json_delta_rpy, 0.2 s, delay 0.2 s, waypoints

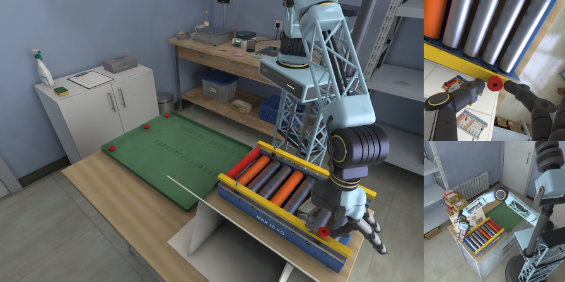R 441 693 136, -3 3 -100, -76 65 4, 33, tips 0 -29 176, 30 124 157, 0 27 178, -30 124 157. Base. Camera 860 930 715, -30 -74 -60, -93 38 0

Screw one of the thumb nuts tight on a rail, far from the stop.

{"arm": {"position": {"x": 0.2, "y": 0.1, "z": 0.3}, "rotation": {"roll": -0.4, "pitch": 0.5, "yaw": 42.4}, "thumb": {"thumb_x": 0.0, "thumb_y": -0.4, "thumb_z": 0.0}, "index": {"index_x": 0.0, "index_y": -1.5, "index_z": 0.7}, "middle": {"middle_x": 0.0, "middle_y": -0.4, "middle_z": 0.0}, "ring": {"ring_x": 0.0, "ring_y": -0.9, "ring_z": 0.9}}, "base": {"forward": -1.1, "left": 0.1, "turn_left": 0.0}}
